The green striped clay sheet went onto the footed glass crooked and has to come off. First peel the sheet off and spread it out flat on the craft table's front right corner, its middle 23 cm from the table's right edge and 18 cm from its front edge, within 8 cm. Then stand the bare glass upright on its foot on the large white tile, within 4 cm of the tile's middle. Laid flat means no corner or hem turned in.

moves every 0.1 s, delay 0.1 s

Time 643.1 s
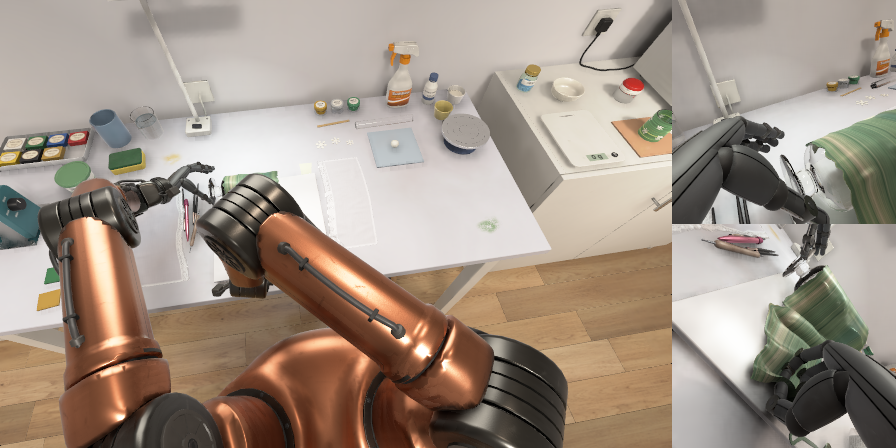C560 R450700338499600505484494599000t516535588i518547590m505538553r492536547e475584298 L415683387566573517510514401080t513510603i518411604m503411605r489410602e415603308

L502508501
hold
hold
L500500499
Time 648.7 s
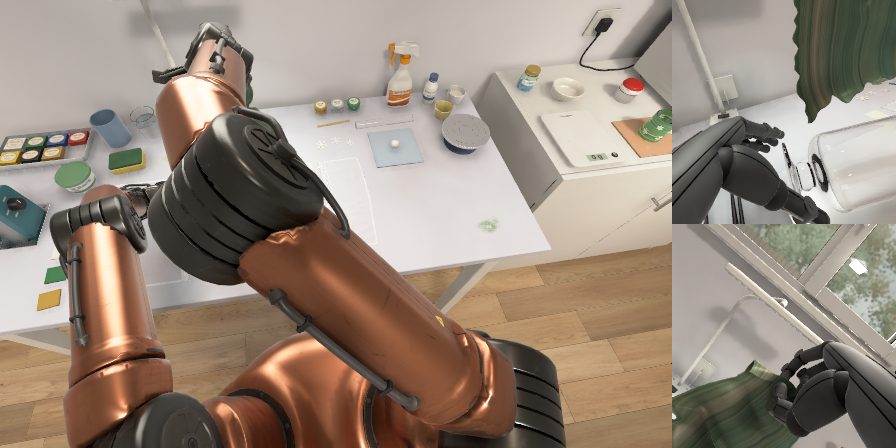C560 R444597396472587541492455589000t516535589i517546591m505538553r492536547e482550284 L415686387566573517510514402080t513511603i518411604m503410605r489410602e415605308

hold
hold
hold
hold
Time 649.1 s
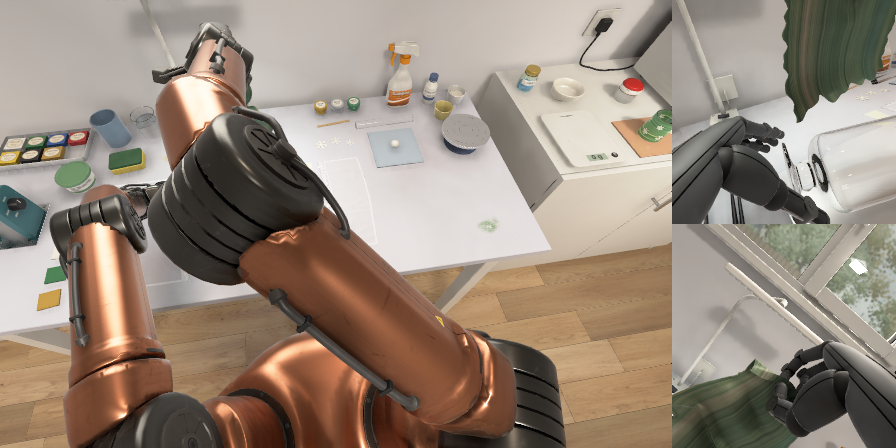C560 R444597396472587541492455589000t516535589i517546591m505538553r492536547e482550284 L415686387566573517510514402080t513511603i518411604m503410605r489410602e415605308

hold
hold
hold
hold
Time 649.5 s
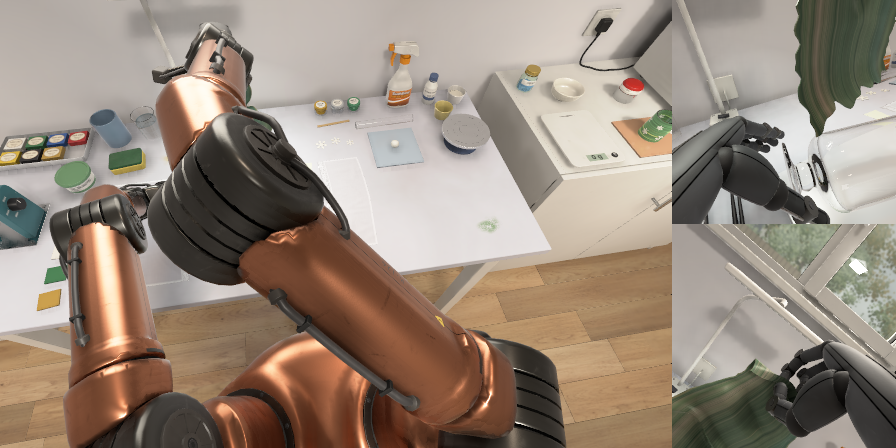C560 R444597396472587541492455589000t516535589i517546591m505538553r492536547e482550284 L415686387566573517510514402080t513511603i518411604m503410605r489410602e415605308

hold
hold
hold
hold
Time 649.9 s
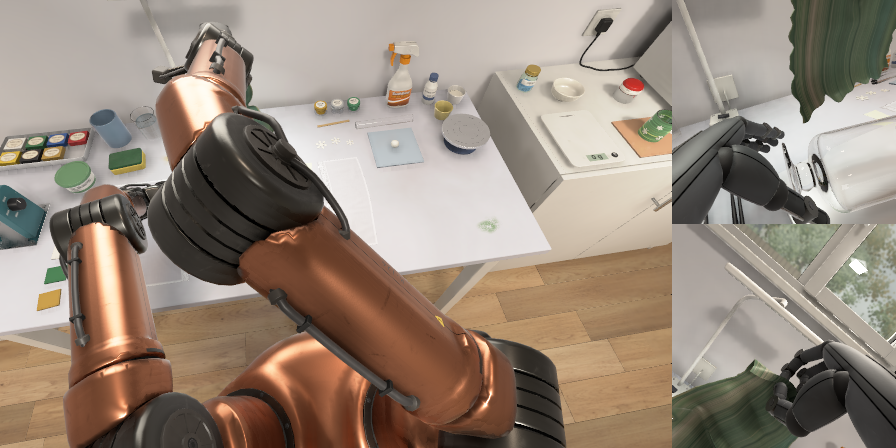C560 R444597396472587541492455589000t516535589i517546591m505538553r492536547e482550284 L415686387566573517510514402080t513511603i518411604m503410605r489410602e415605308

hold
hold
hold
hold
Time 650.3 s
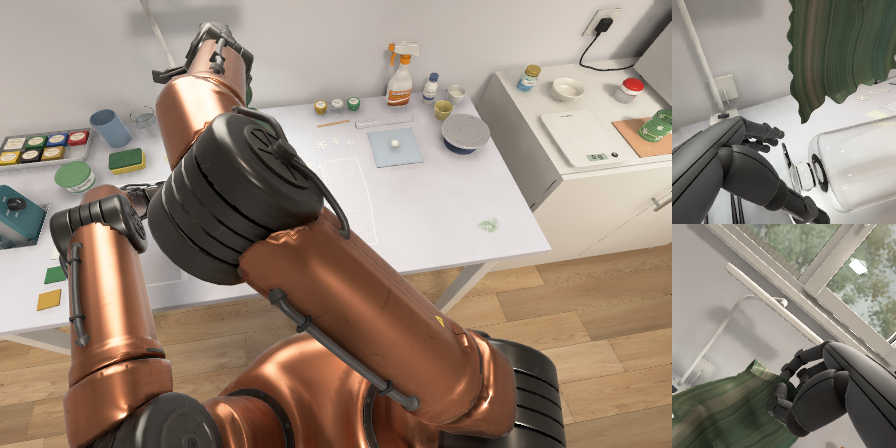C560 R444597396472587541492455589000t516535589i517546591m505538553r492536547e482550284 L415686387566573517510514402080t513511603i518411604m503410605r489410602e415605308

hold
hold
hold
hold
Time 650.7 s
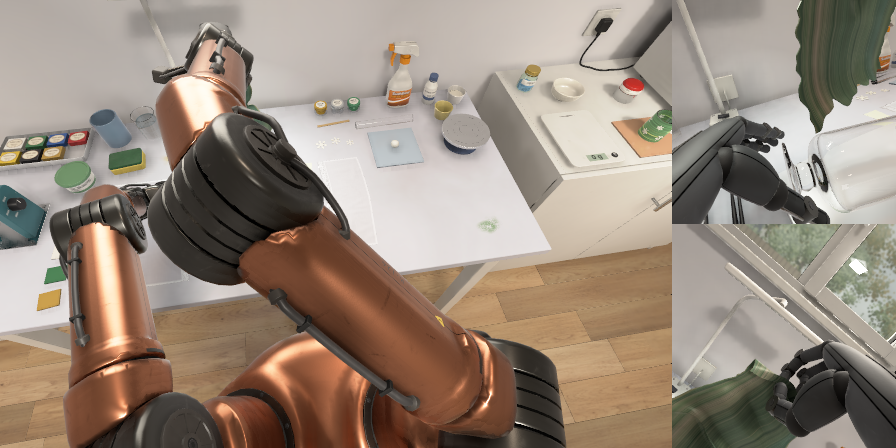C560 R444597396472587541492455589000t516535589i517546591m505538553r492536547e482550284 L415686387566573517510514402080t513511603i518411604m503410605r489410602e415605308

hold
hold
hold
hold
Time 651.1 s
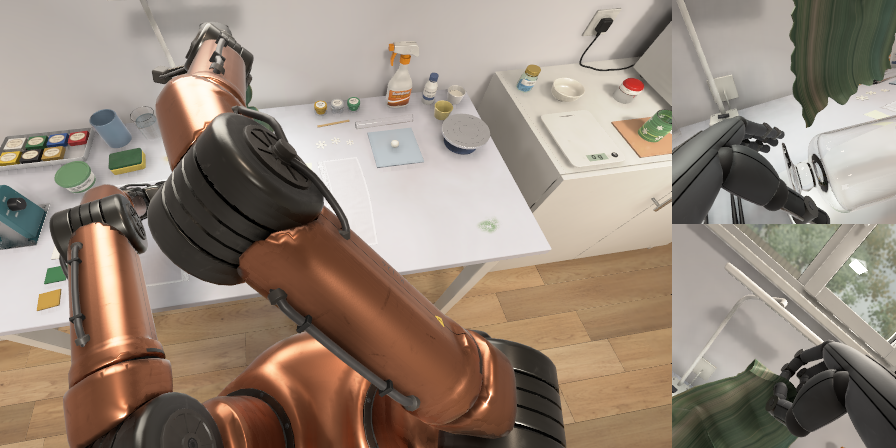C560 R444597396472587541492455589000t516535589i517546591m505538553r492536547e482550284 L415686387566573517510514402080t513511603i518411604m503410605r489410602e415605308

hold
hold
hold
hold
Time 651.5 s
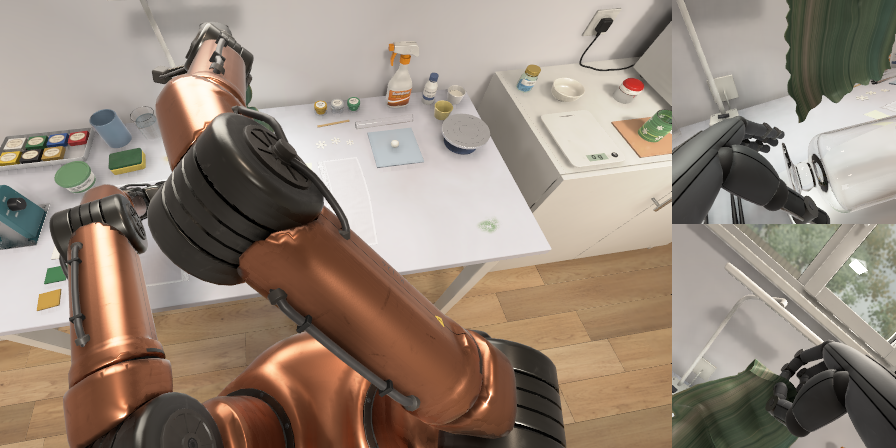C560 R444597396472587541492455589000t516535589i517546591m505538553r492536547e482550284 L415686387566573517510514402080t513511603i518411604m503410605r489410602e415605308

hold
hold
hold
hold
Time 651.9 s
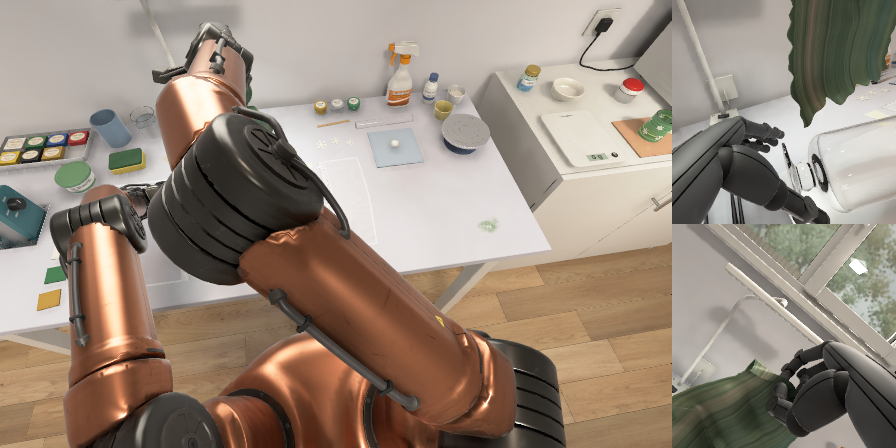C560 R444597396472587541492455589000t516535589i517546591m505538553r492536547e482550284 L415686387566573517510514402080t513511603i518411604m503410605r489410602e415605308

hold
hold
hold
hold
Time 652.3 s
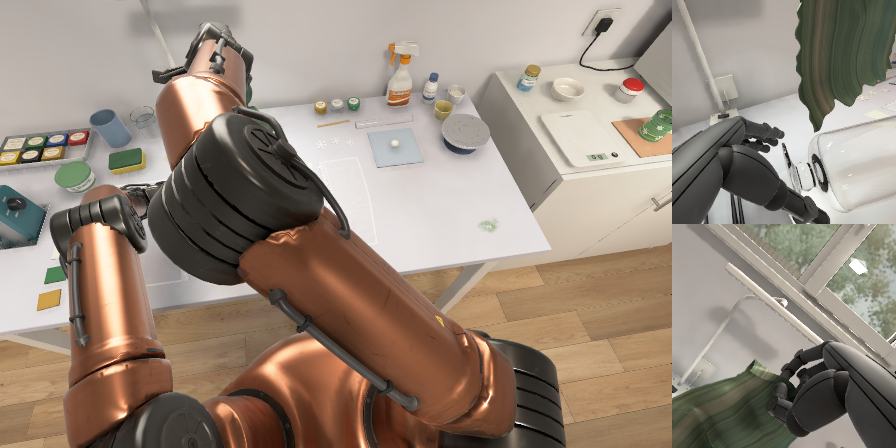C560 R444597396472587541492455589000t516535589i517546591m505538553r492536547e482550284 L415686387566573517510514402080t513511603i518411604m503410605r489410602e415605308

hold
hold
hold
hold
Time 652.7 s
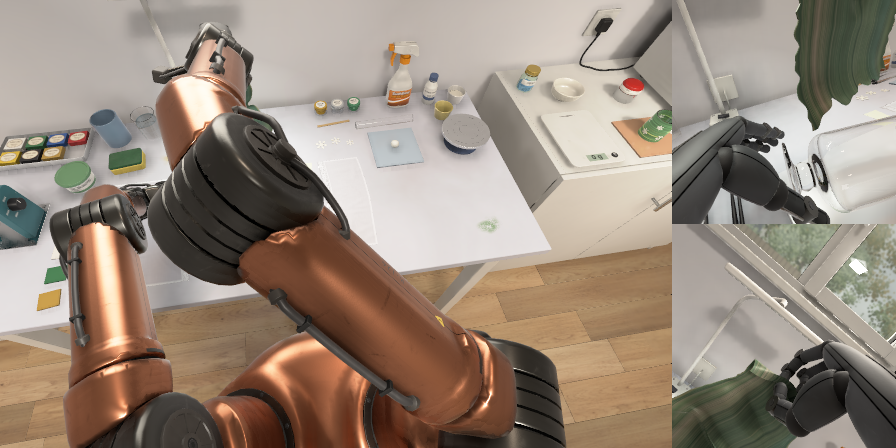C560 R444597396472587541492455589000t516535589i517546591m505538553r492536547e482550284 L415686387566573517510514402080t513511603i518411604m503410605r489410602e415605308

hold
hold
hold
hold
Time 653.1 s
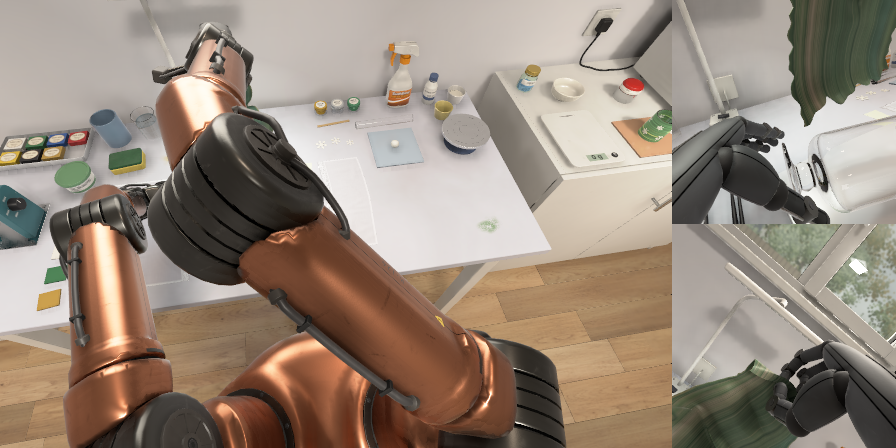C560 R444597396472587541492455589000t516535589i517546591m505538553r492536547e482550284 L415686387566573517510514402080t513511603i518411604m503410605r489410602e415605308

hold
hold
hold
hold
R503499499500501500500 L496495498
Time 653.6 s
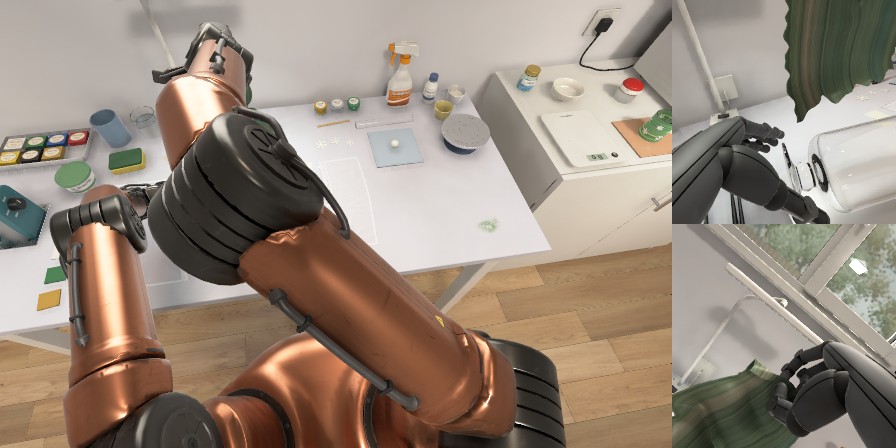C560 R444597396472587541492455589000t516535589i517546591m505538553r492536547e482550284 L415686387566573517510514402080t513511603i518411604m503410605r489410602e415605308

R507499500500502500500 L492490496
R513499500500503499500 L488484495
R520499500500505499500 L485481495
R527498500500506499500 L481475493500499501500
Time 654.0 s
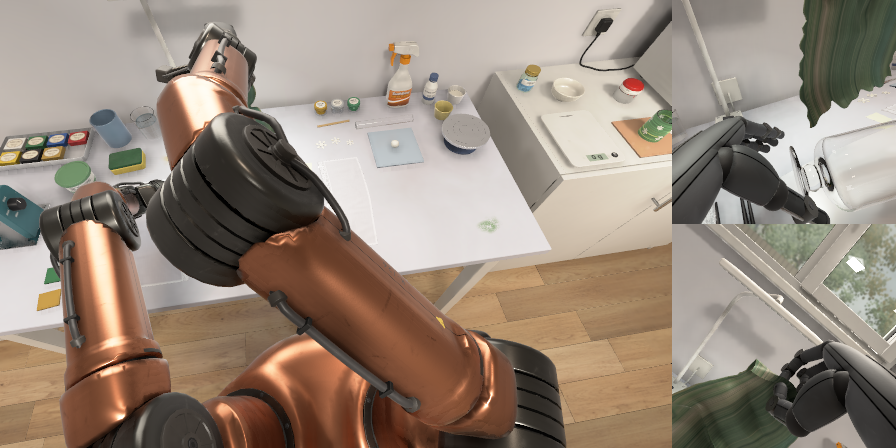C560 R447597396474587541494456589000t516535589i517546591m505538553r492536547e482549283 L412682386566573517510514402080t513511603i518411604m503410605r489410602e414602308

R533499500500507499500 L477470489500498502500
R539499500499509499500e505492495 L476466481502495505500
R545499501500511499500e506491496 L477466472504492508500
R550499500500512499500e518483502 L478467467505490510500
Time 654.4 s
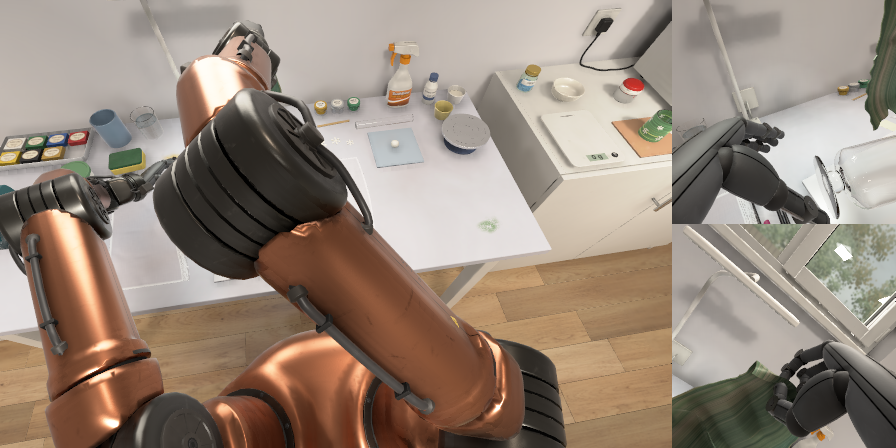C560 R463597396481588544505456590000t516535589i517546591m505538553r492536547e487543281 L401668380560577523515517403080t513511603i518411604m503410605r489410602e409581303

R556500501499513499500e527478506 L480468465504489511500
R556501501499514498500e530480508 L483471468504489510500
R555501501500514498500i501489493e524486506 L484476472504491509500
R554501501500513498500e516491504 L487483479502494507500
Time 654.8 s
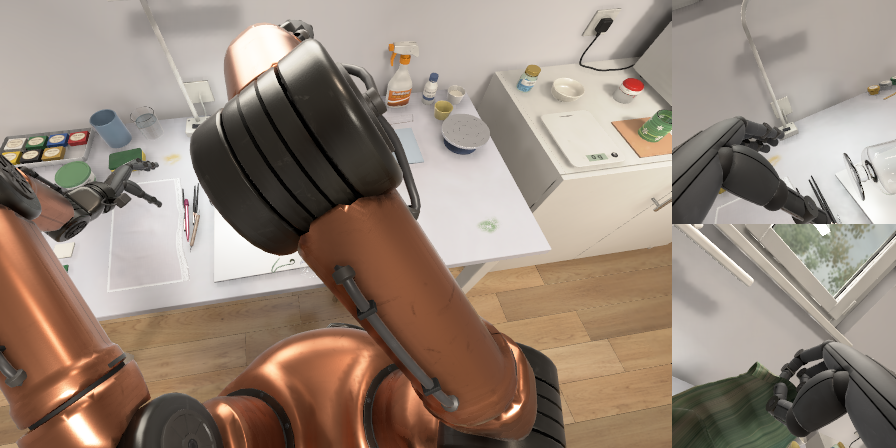C560 R484596397490588546519456588000t516535589i517546591m505538553r492536547e496536284 L392656368545582536526526407080t513511603i518411604m503410605r489410602e407564296

R554500501500513498500i501489494e511494504 L492488487501496504500
R554500501499512499500e510496504 L497494494501498502500
R555501502499512499500 L499498498
R554501502500512499500t501510495
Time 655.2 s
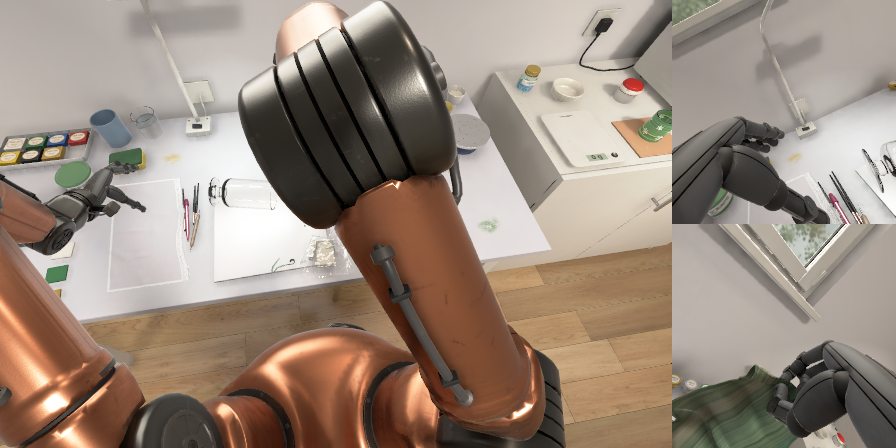C560 R511597397502589546536457582000t515535589i516546591m505538553r492536547e503533286 L388650361536584541530531410080t513511603i518411604m503410605r489410602e407557291

R554502501500513499500i502489493
R554502501500513499500
R554503501500512499500
R554504501500511499500e508504514
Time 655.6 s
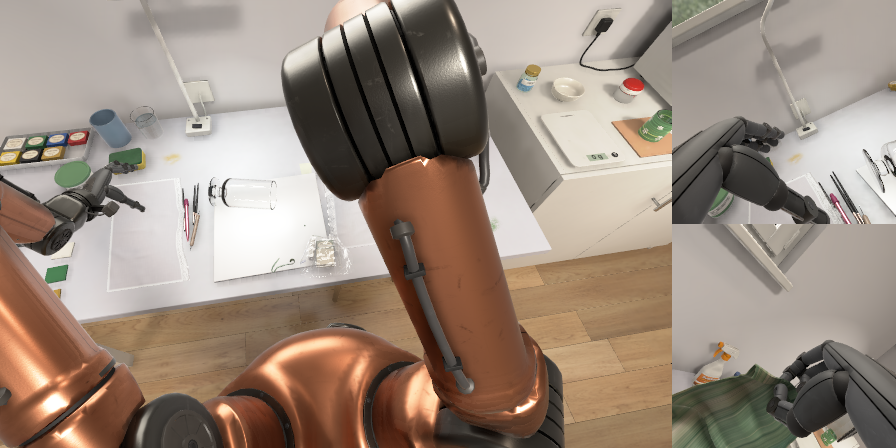C560 R535598398512589545551456574000t515535589i516546591m505538553r492536547e509533291 L388650361536584541530531410080t513511603i518411604m503410605r489410602e407557291

R554504501500511499500
R553505502501511499500
R553506502501511500500
R553506502500510500500
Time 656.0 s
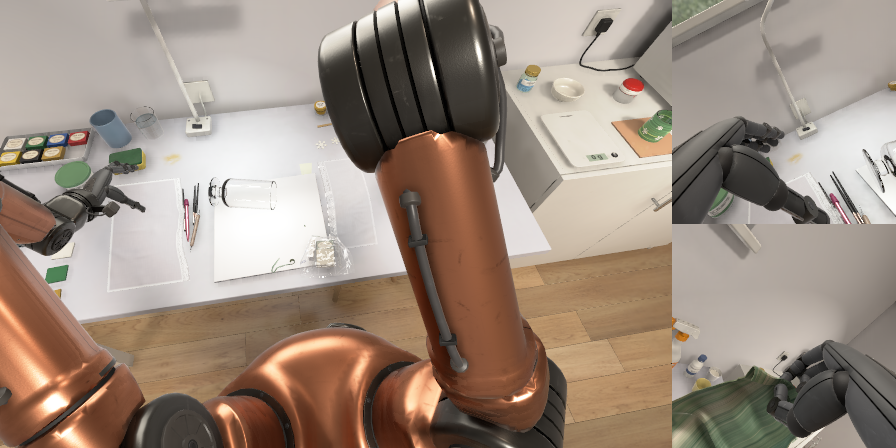C560 R559601398520588542562455564000t515535589i516546591m505538553r492536547e514536298 L388651361536584541530531410080t513511603i518411604m503410605r489410602e407557291

R554506501500510500500
R554508501501510500500e515513520
R553508502501510500500e516515521
R552508502501510501500e521514521
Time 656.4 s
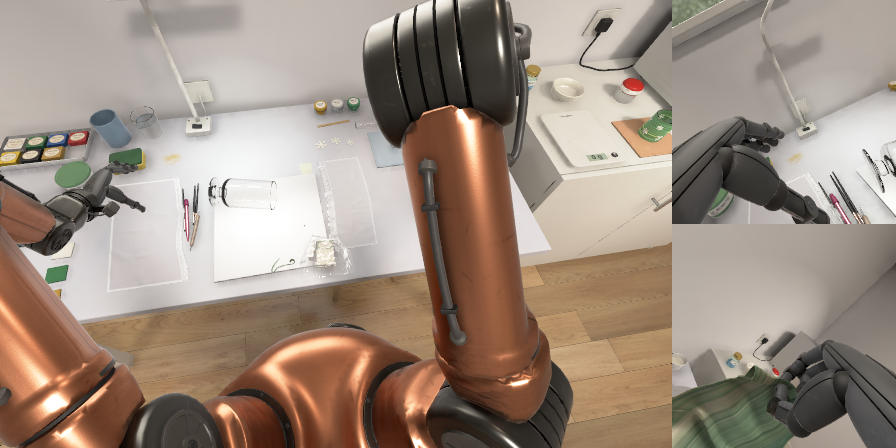C560 R583604398526588539571455554000t514535589i516546591m505538553r492536547e521540307 L388650361536584541530531410080t513511603i518411604m503410605r489410602e407557291

R553509501501509501500
R553510501501509500500
R553510502501509501500
R553510502501509501500
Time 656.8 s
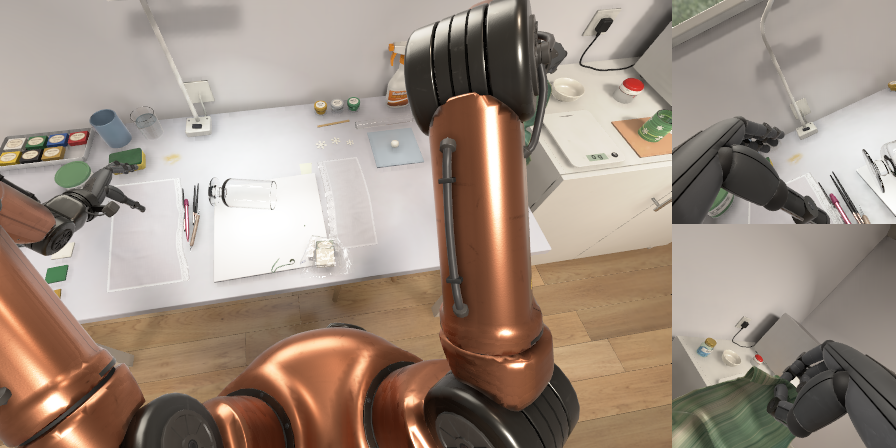C560 R606608399531588536579455542000t514535589i516546591m505538553r492536547e535546315 L388650361536584541530531410080t513511603i518411604m503410605r489410602e407557291

R553510501501509501500
R548510501501509501500e536518510
R543511500501508501500e531519509
R532512499500507501500e524517507
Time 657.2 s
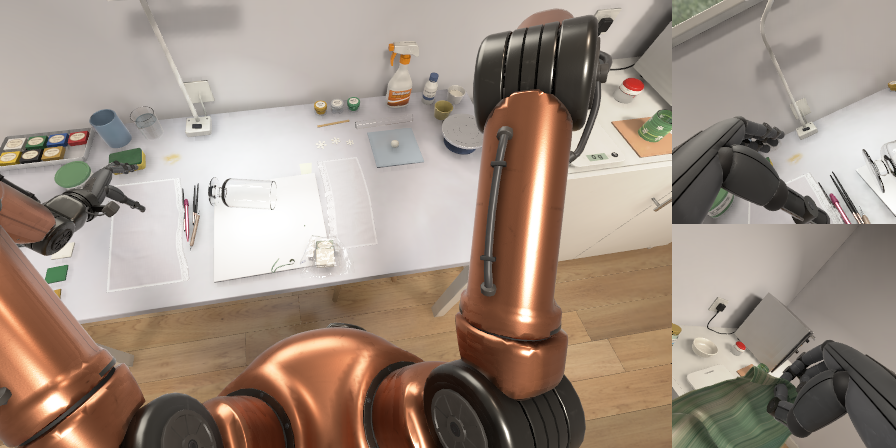C560 R629613399534588533584456530000t514535589i516546591m505538553r492536547e551554319 L388650361536584541530531410080t513511603i518411604m503410605r489410602e407557291

R523511497501506501500e516514505
R510512496501505500500
R499512495501504500500
R487512494500503500500
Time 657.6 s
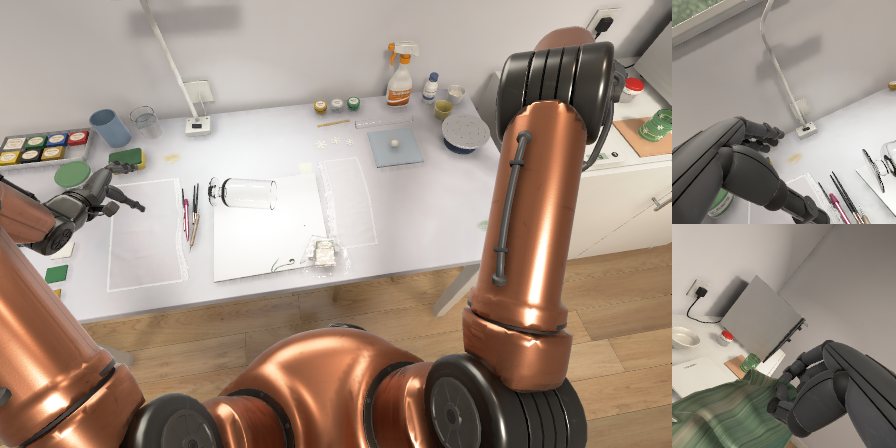C560 R637618398536588530587457523000t514535589i516546591m505538553r492536547e554558322 L388650361536584541530531410080t513511603i518411604m503410605r489410602e407557291

R478512492500503500500
R467513490
R460514489
R456514489500500501500e459499500
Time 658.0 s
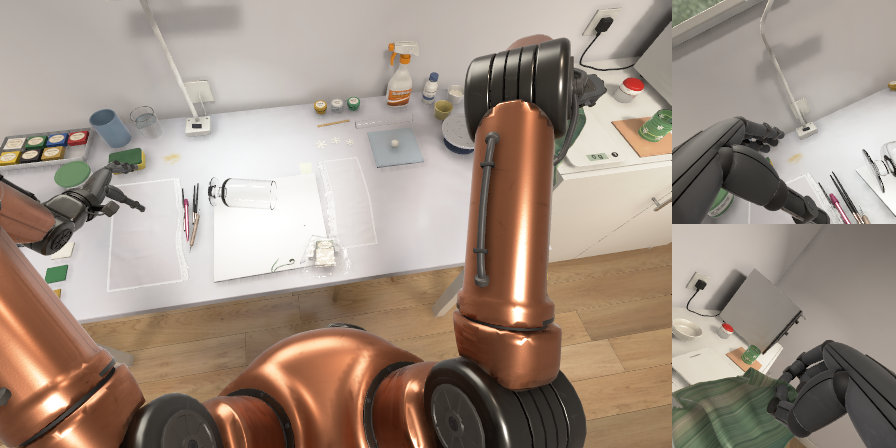C560 R626624394537588529588457520000t514535589i516546591m505538553r492536547e541558323 L388650361536584541530531410080t513511603i518411604m503410605r489410602e407557291

R455515489
R455517489
R455518488
R454520488
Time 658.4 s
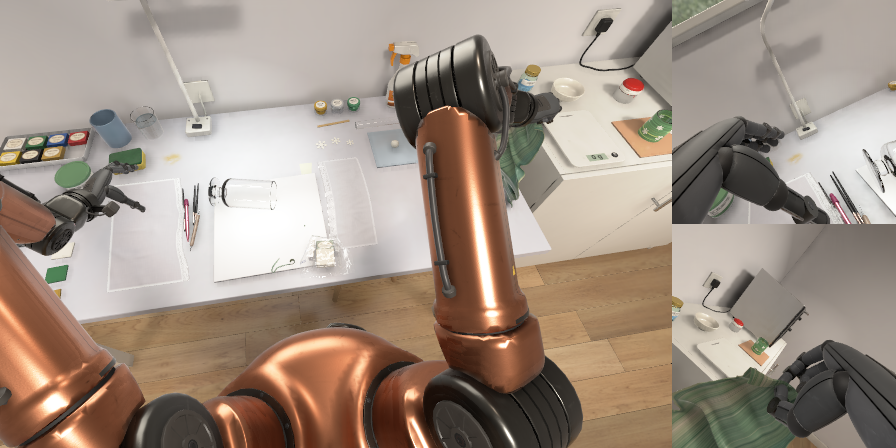C560 R606632390536589529588458520000t514535589i516546591m505538553r492536547e524559321 L388651361536584541530531410080t513511603i518411604m503410605r489410602e407557291

R454522489e465508493
R455524489e467511494
R456526489500501501500e471512494
R457529489
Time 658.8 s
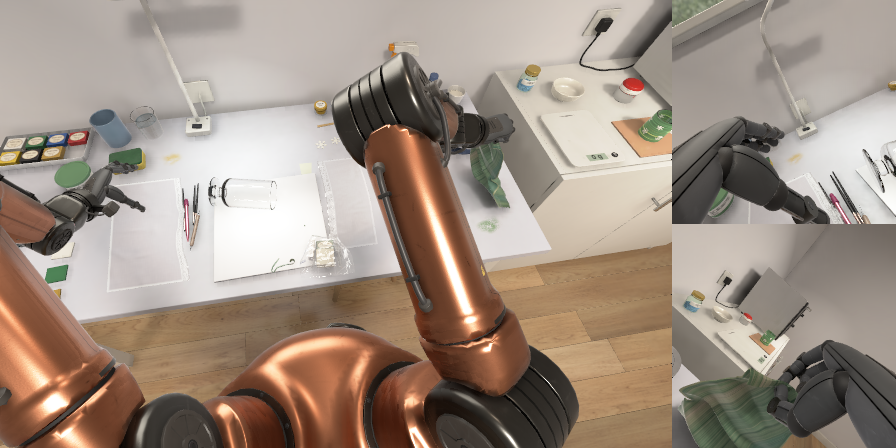C560 R586642385536589529588458520000t514535589i516546591m505538553r492536547e509564319 L388651361536584541530531410080t513511603i518411604m503410605r489410602e407557291

R458532489500500501500
R460534491499500502500
R463536491499500502500
R466538491499500502500e482525498
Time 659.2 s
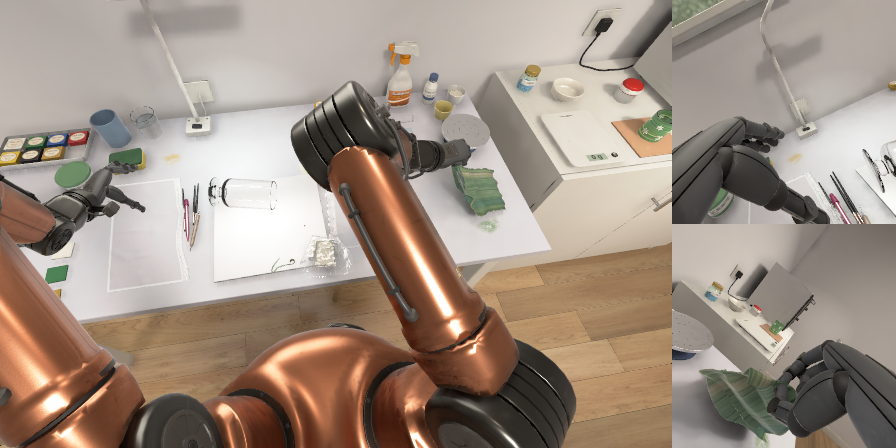C560 R567657381534590529589460520000t514535589i516546591m505538553r492536547e500571317 L388651361536584541530531410080t513511603i518411604m503410605r489410602e407557291

R468540492499500502500
R471541493499500503500
R474541493
R477539494500500502500
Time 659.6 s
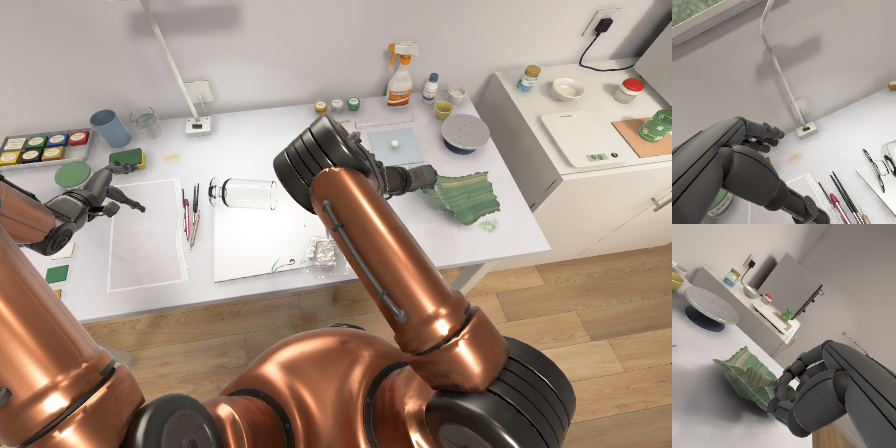C560 R555672378532591528590462520000t514535589i516546591m505538553r492536547e496580317 L388651361536584541530531410080t513511603i518411604m503410605r489410602e407557291

R481536495500500502500
R485531495500500502500e496526500
R488527496499499502500e495523498
R491521498e499516500
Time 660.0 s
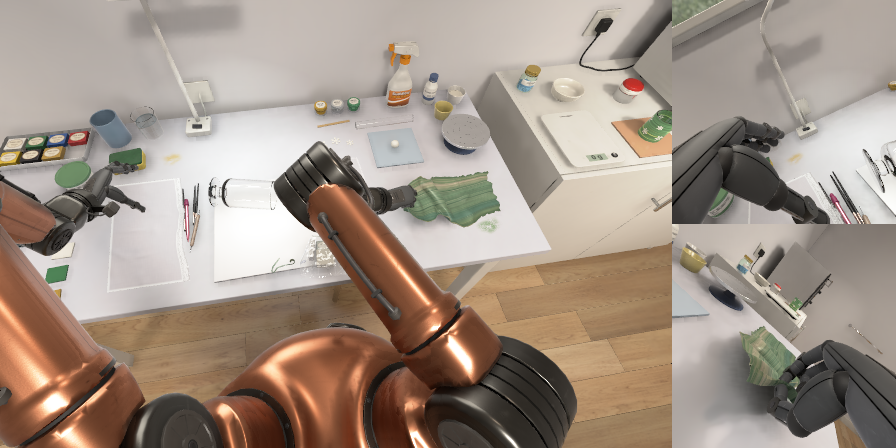C560 R546689376529592527591465520000t514535589i516546591m505538553r492536547e493595317 L388650361536584541530531410080t513511603i518411604m503410605r489410602e407557291

R493516498500500501500e501512501 Le500500500
R495511499
R497507499500500501500
hold
